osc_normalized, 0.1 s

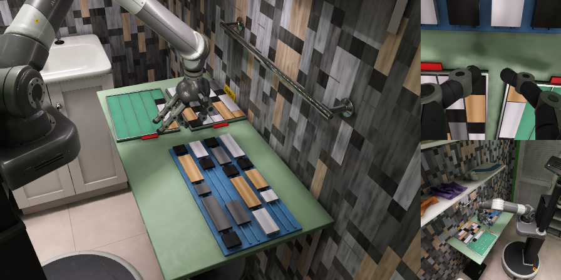R 578 -57 64, 0 1 -100, -92 40 1, 26, tips 0 -26 176, 30 125 157, 0 23 178, -30 123 159. Base. Camera -162 -827 818, 58 53 -62, 70 -72 3

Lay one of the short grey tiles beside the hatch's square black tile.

[-0.023, -0.133, 0.000, 0.000, 0.000, 0.000, 0.67, 0.000, 0.000, 0.000, 0.000, 0.000, 0.000, 0.000, 0.000, 0.000, 0.000, 0.000, 0.000, 0.000, 0.000, 0.000]
